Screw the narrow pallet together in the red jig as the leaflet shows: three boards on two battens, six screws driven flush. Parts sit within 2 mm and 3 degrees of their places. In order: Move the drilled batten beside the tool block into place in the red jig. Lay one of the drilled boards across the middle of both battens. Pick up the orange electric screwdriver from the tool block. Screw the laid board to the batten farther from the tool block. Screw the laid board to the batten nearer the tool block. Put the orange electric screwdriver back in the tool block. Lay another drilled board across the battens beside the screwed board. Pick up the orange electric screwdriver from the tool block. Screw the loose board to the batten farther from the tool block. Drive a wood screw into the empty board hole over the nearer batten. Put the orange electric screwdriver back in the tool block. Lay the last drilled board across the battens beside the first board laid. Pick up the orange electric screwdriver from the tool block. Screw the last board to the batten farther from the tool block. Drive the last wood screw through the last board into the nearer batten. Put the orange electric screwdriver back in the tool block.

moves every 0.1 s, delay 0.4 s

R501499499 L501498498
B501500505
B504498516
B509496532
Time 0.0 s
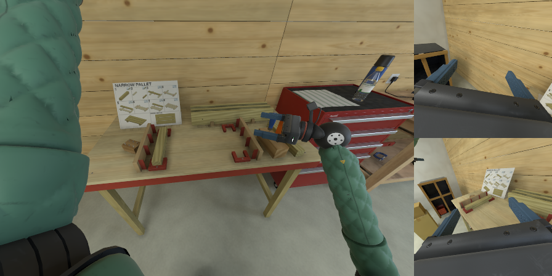C539 R550570361412507547546493588110e637658259 L300520307426507567567510573110e419477358 E517539

R500499499 B513495547
B516495558
B517494565
B519493571
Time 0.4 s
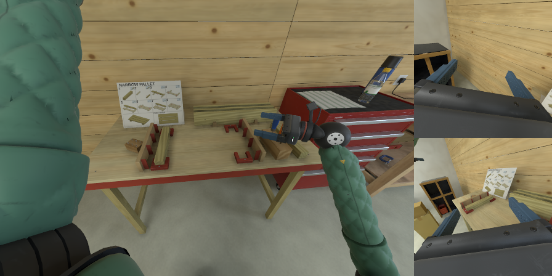C539 R550570361412507547546493588110e637658257 L300519307426507567567510573110e421477359 E517539

B519493571
B518494566
B515495556
B512496544
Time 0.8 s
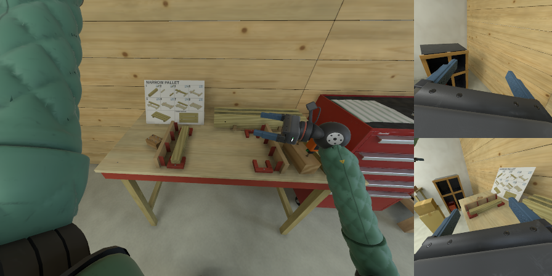C539 R549571361412507547546493588110e637658254 L300520307426507567567510573110e422477359 E517539

B507498528
B503499513
hold
hold
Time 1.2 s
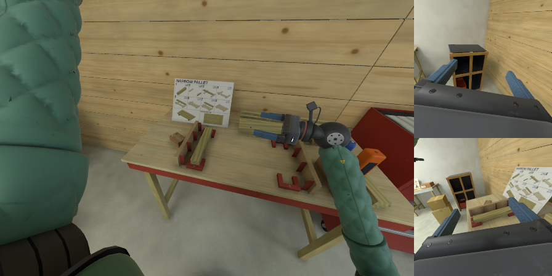C539 R549571361412507547546493588110e637658256 L300520307426507567567510573110e421477359 E517539

hold
hold
hold
hold
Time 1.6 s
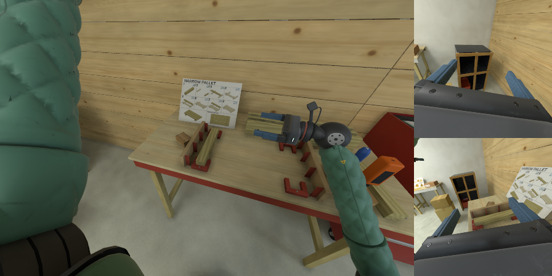C539 R550570361412507547546493588110e637658259 L300519307426507567567510573110e419477358 E517539

hold
E498500
E481500
E452501
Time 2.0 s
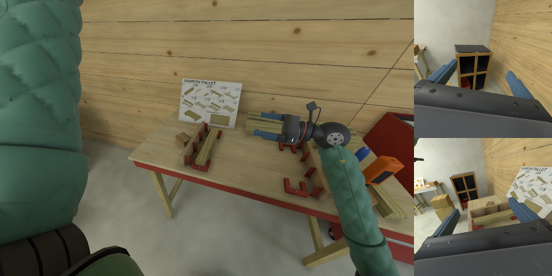C539 R549571361412507547546493588110e637658259 L300519307426507567567510573110e419477358 E517539

E423502
E408502
E417502
E444501
hold
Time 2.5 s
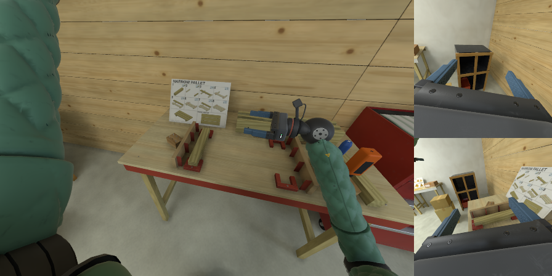C539 R535571365407507537536493593110e633658273 L293519285419507559559510580110e406477349 E511539

hold
hold
hold
hold
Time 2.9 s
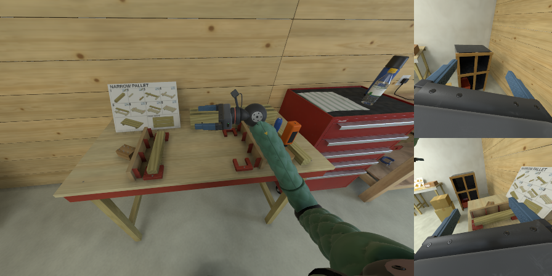C540 R490570369400507505505493600110e612658313 L286519216405507530530510595110e373477312 E492539

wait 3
R501499499500500499500
R501499498500500498500
R501498498500500497500e507491508
R501498498500499496500e510487510
R501499498499499495500e512485511
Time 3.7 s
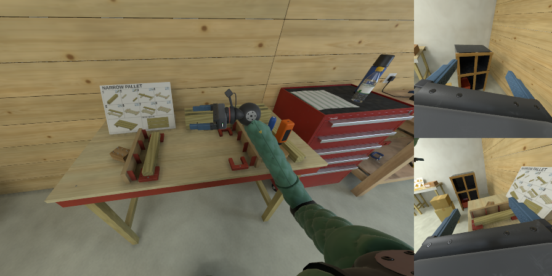C540 R487570369400507503503493600110e610658316 L287519211404507528528510595110e371477309 E491539

R501499497499500494500e513483512
R502500497499500493500e516480513
R503499498499500492500e518476515
R505500498499501491500e521473515
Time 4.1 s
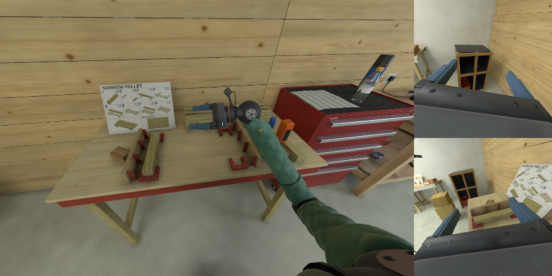C540 R487570368401512503502493600110e614654318 L287519211404507528528510595110e371477309 E491539

R507500499499502491500e523470515
R508501500498502490500e524467515
R510502501498503489500e525464513
R513502502498504488500e527461512
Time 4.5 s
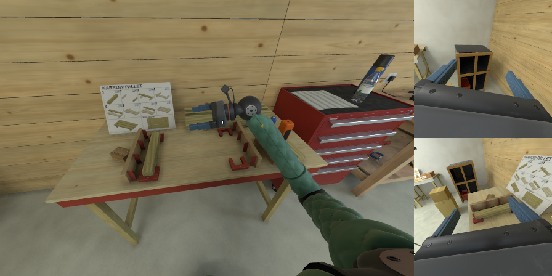C540 R487571368402522502501495600110e621646324 L287519211404507528528510595110e371477309 E491539

R516503503498505488500e528460509
R519503504498506488500e529458507
R523502506497508488500e530456504
R526502507497509488500e529456501
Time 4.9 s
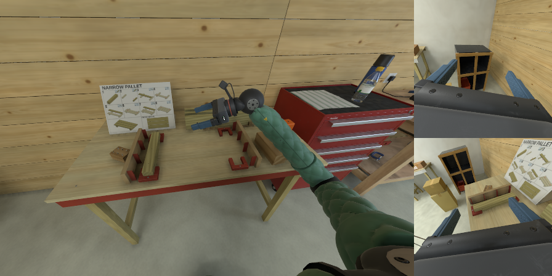C540 R490572368407536505504497600110e631631329 L287519211404507528528510595110e371477309 E491539

R530501509497510488500e530454497
R532500509497511489500e529455494
R535499509498512489500e529455491
R539498510498513489500e529456487
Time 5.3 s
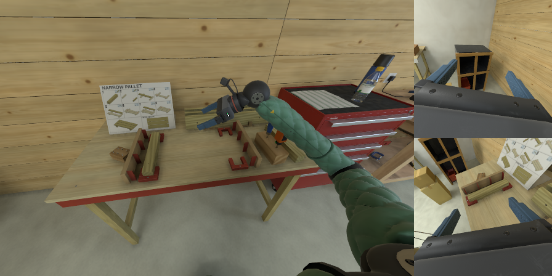C540 R497574370415552511513499599110e644613332 L287519211404507528528510595110e371477309 E491539

R541497510497514490500e529458483
R542497509497515492500e526461480
R544496508497516492500e525463478
R547494507498517493500e523466475
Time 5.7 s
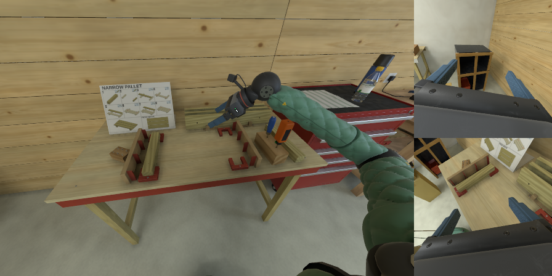C540 R510574374428566522529500596110e658593329 L287519211404507528528510595110e371477309 E491539

R547493506498517494500e522469473
R547493504498516495500e521472471
R546493503498516496500e520476470
R546493501498517497500e517479470
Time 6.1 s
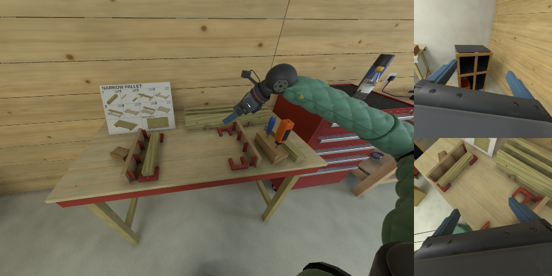C540 R528574379443576533549499587110e670575319 L287519211404507528528510595110e370477309 E491539

R544492500498516497500e515482472
R542492498498516498500e513487473
R540493497499515499500e513489472
R538494496499514499500e511490472 Le504500505
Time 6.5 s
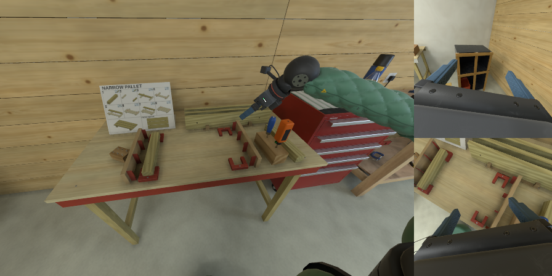C540 R548571381459580543569497572110e680562306 L287519211404507528528510595110e371477309 E491539

R536494494499513500500e509493474
R531495494499512500500e507497477
R528495494499511500500e506497480
R524496494500510501500
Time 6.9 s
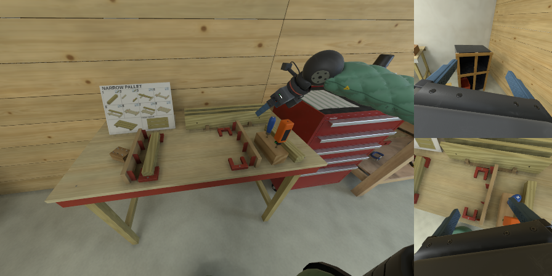C540 R567569381471582549584497554110e687556291 L286519211404507528528510595110e370477309 E491539

R520497494500508501500 L499500499
R517498495499507500500
R514498496499506500500
R511498496500504501500
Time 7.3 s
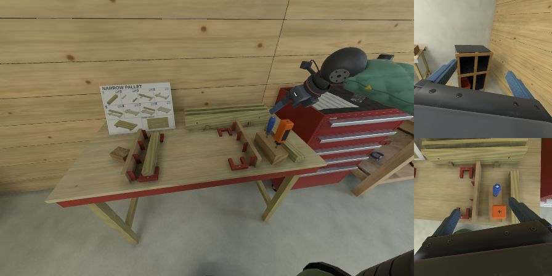C540 R581567379480583552592498538110e691553279 L286519211404507528528510595110e370477310 E491539

R506498497500502500500
R502498498500501500500
R500498499500501500500
hold
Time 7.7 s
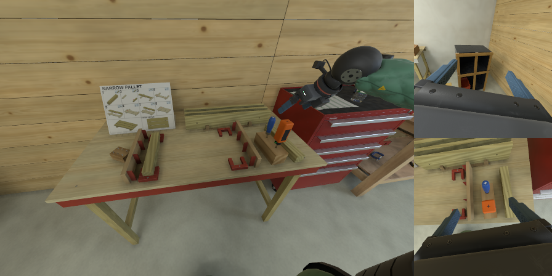C540 R589567377485583553596500528110e692552272 L286519212404507528528510595110e371477310 E491539

hold
R499498498
hold
R498497498
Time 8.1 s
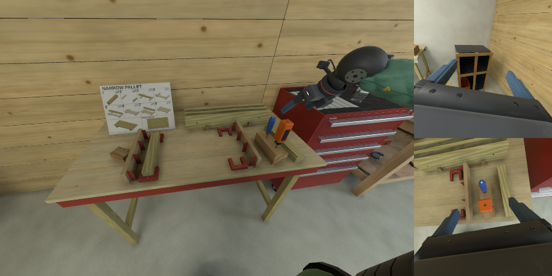C540 R591567377486583554597500525110e693552270 L286519212404507528528510595110e371477310 E491539

R498496497
hold
hold
hold
R516502513500501500487
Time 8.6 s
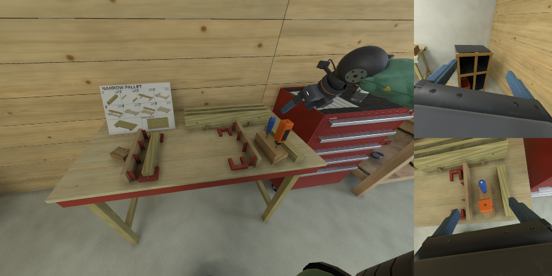C540 R591566377486583554597500525110e693552270 L286519212404507528528510595110e371477310 E491539

R534506526500501500475
R541510531500502500500
R538513528501502500478
R529523521
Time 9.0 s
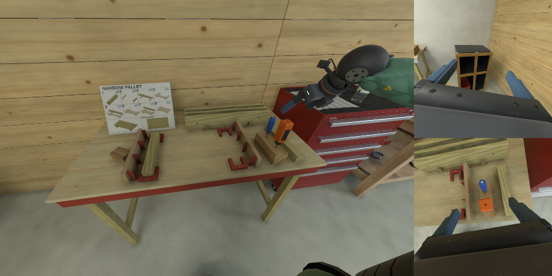C540 R591566377486583554597500525110e693552270 L286519212404507528528510595110e371477310 E491539

R520531514501501500497e502505496
R514539510e501505498
R510542508e501504500
R507545505e501502501
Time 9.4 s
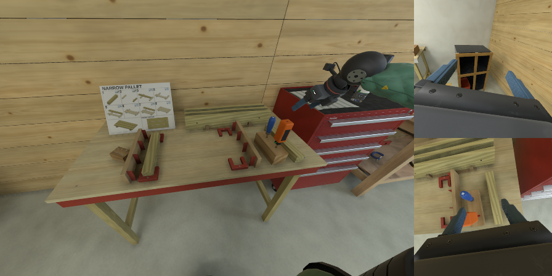C540 R607572390487583554597501523079e694552266 L286519212404507528528510595110e370477310 E491539

R504548502e500503503
R502549503e499504506
R501547504500501499497
R500540505
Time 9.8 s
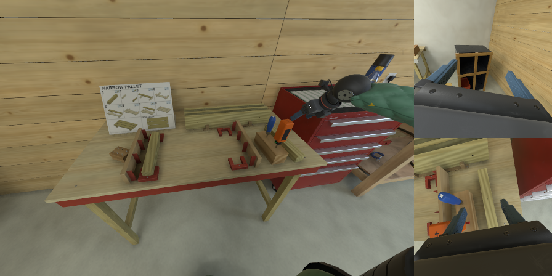C540 R613589394487583554598501522076e694553263 L286519212404507528528510595110e371477310 E491539

R499531505500500500500
R498521505
R498512503
R499505501
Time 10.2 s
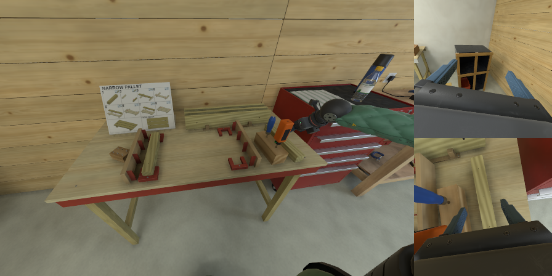C540 R614610396488583554598500522076e694555264 L286519212404507528528510595110e370477310 E491539

hold
hold
hold
hold
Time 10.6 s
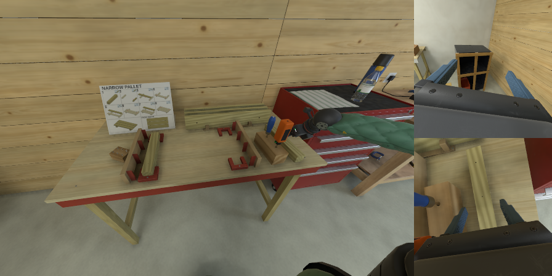C540 R614619398488583554598500522073e693556267 L286519211404507528528510595110e370477310 E491539

hold
R499498500
R499498501
R499498500
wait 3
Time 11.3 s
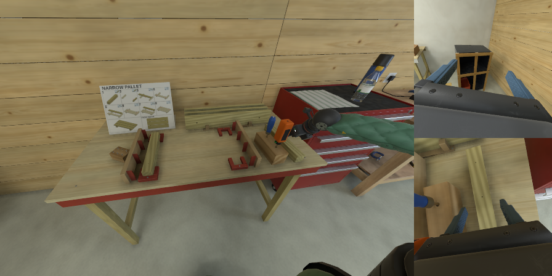C540 R614620399488583554598500522073e693556267 L286519212404507528528510595110e371477310 E491539

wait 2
R498509505500500500495
R496520512
R495524515
R497523515
R496521513
R497519512
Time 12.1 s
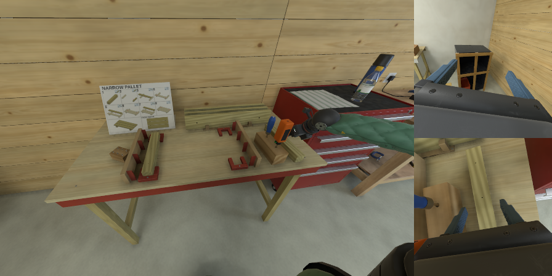C540 R614621400488583554598500522073e693556269 L286519212404507528528510595110e371477310 E491539

R497511507
hold
hold
R499498498500501500460
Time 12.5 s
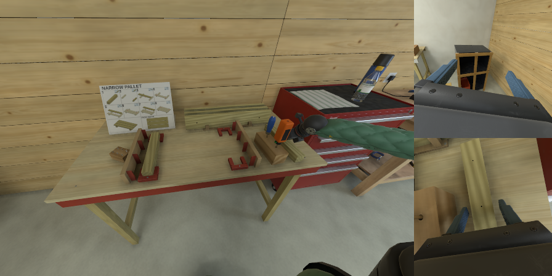C540 R613632407488583554598500522068e691559276 L286519211404507528528510595110e371477309 E491539

R499498499500501500460
R499498499500500499460
R499498499500500499460
R499498499501500500460
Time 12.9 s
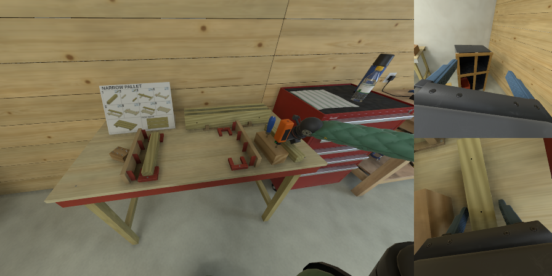C540 R612635409488583554598500522068e691560279 L286519211404507528528510595110e370477309 E491539

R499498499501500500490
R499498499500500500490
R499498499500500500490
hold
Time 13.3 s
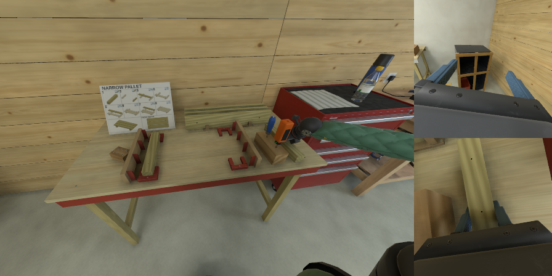C540 R612635409489583554598500521045e691560279 L286519211404507528528510595110e371477310 E491539

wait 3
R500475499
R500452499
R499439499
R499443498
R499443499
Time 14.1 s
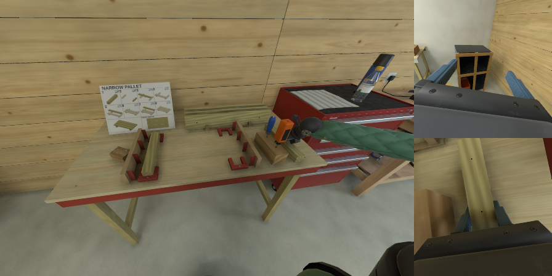C540 R612635409488583554598500521045e691560279 L286519211404507528528510595110e370477309 E491539

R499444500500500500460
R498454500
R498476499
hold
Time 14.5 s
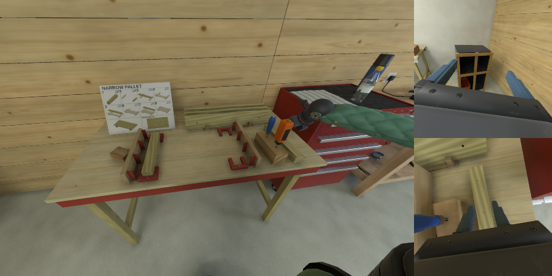C540 R612611408489583554598500521035e692557276 L286519211404507528528510595110e370477310 E491539

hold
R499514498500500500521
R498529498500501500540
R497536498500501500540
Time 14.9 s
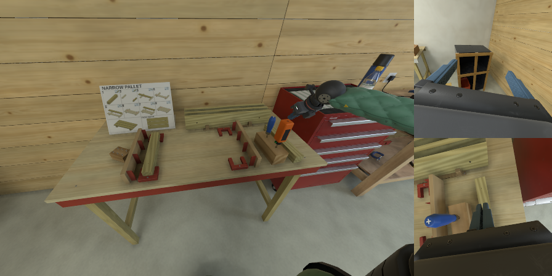C540 R612596409489583554598500521000e691556276 L286519211404507528528510595110e371477310 E491539

R497536498500501500540
R498536497501501500540
R498534497501500500524
R499520498
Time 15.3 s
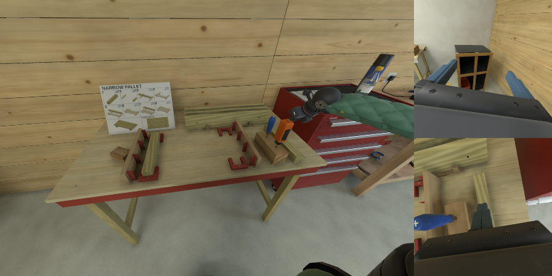C540 R611604409489583554598500520010e691556276 L286519211404507528528510595110e371477310 E491539

hold
hold
hold
R499498499
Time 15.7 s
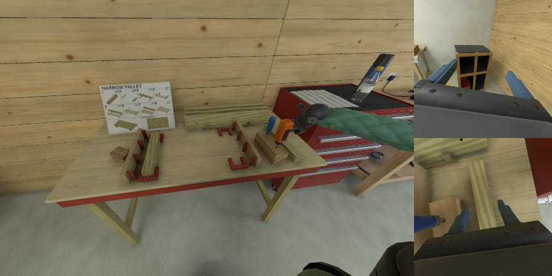C540 R610619408489583555598500520064e691558277 L286519211404507528528510595110e370477310 E491539

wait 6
R500498498
hold
hold
hold
R499509499500501500500
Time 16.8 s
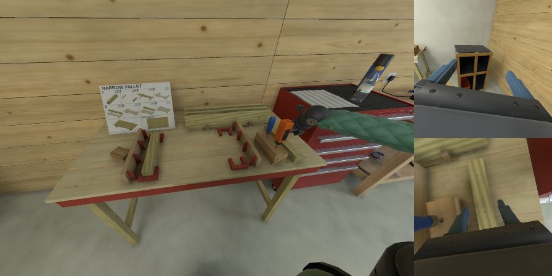C540 R610620408489583555598500520064e691559277 L286519211404507528528510595110e371477310 E491539

R498520500
R499524500
R500522499
R499520498
R499519498
